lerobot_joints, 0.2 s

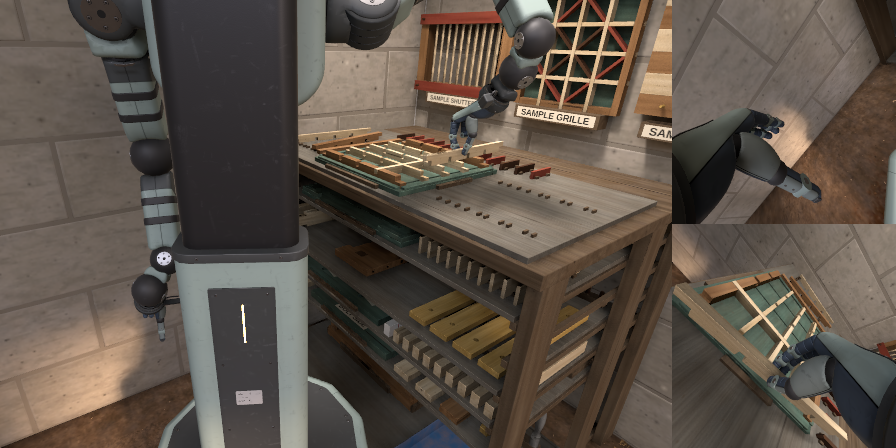R joints 145 48 -88 121 -70 -20 -104, 178 -465 930, 0 1 -100, 87 50 1, 5, tips 12 30 104, 20 47 106, 6 49 105, -8 34 50. L joints 24 1 9 54 34 66 43, 155 257 491, 7 3 -100, -90 -42 -8, 81, tips 13 10 103, 18 -89 104, 3 -89 105, -11 -90 102. Torso joints 768. Base. Camera -739 -89 1150, 91 -9 -40, -9 -100 3
{"right_j1.pos": 145.4, "right_j2.pos": 48.3, "right_j3.pos": -87.9, "right_j4.pos": 121.4, "right_j5.pos": -69.7, "right_j6.pos": -20.2, "right_j7.pos": -104.0, "right_grip.pos": 7, "right_thumb_x.pos": 12.1, "right_thumb_y.pos": 30.1, "right_thumb_z.pos": 104.4, "right_index_x.pos": 19.9, "right_index_y.pos": 47.0, "right_index_z.pos": 105.6, "right_middle_x.pos": 5.6, "right_middle_y.pos": 48.9, "right_middle_z.pos": 104.9, "right_ring_x.pos": -8.4, "right_ring_y.pos": 34.0, "right_ring_z.pos": 50.3, "left_j1.pos": 24.3, "left_j2.pos": 0.7, "left_j3.pos": 8.7, "left_j4.pos": 53.6, "left_j5.pos": 34.3, "left_j6.pos": 66.1, "left_j7.pos": 42.6, "left_grip.pos": 100, "left_thumb_x.pos": 12.6, "left_thumb_y.pos": 10.3, "left_thumb_z.pos": 103.3, "left_index_x.pos": 17.8, "left_index_y.pos": -89.0, "left_index_z.pos": 104.3, "left_middle_x.pos": 3.4, "left_middle_y.pos": -89.5, "left_middle_z.pos": 105.3, "left_ring_x.pos": -10.6, "left_ring_y.pos": -90.1, "left_ring_z.pos": 102.1, "t1.pos": 768.1, "forward.pos": 0.0, "left.pos": 0.0, "turn_left.pos": 0.0}

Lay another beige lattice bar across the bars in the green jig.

{"right_j1.pos": 145.2, "right_j2.pos": 40.6, "right_j3.pos": -82.8, "right_j4.pos": 128.1, "right_j5.pos": -66.8, "right_j6.pos": -17.1, "right_j7.pos": -101.9, "right_grip.pos": 0, "right_thumb_x.pos": 14.8, "right_thumb_y.pos": 43.4, "right_thumb_z.pos": 99.6, "right_index_x.pos": 18.1, "right_index_y.pos": 38.7, "right_index_z.pos": 102.4, "right_middle_x.pos": 4.8, "right_middle_y.pos": 44.1, "right_middle_z.pos": 103.0, "right_ring_x.pos": -8.4, "right_ring_y.pos": 35.0, "right_ring_z.pos": 48.3, "left_j1.pos": 24.4, "left_j2.pos": 0.7, "left_j3.pos": 8.8, "left_j4.pos": 53.6, "left_j5.pos": 34.4, "left_j6.pos": 66.1, "left_j7.pos": 42.6, "left_grip.pos": 100, "left_thumb_x.pos": 12.6, "left_thumb_y.pos": 10.3, "left_thumb_z.pos": 103.3, "left_index_x.pos": 17.8, "left_index_y.pos": -89.0, "left_index_z.pos": 104.3, "left_middle_x.pos": 3.4, "left_middle_y.pos": -89.5, "left_middle_z.pos": 105.3, "left_ring_x.pos": -10.6, "left_ring_y.pos": -90.1, "left_ring_z.pos": 102.1, "t1.pos": 768.0, "forward.pos": 0.0, "left.pos": 0.1, "turn_left.pos": 0.0}
